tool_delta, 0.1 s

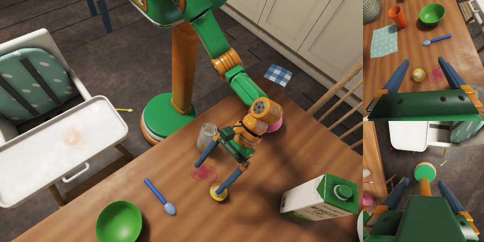R -216 403 557, 0 100 0, -61 0 79, 80. L 96 578 159, -49 74 -46, -57 13 81, 80. Camera 690, 3 87 49, 100 -4 0

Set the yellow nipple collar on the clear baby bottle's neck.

R500500500500500500500 L455479504518497465500
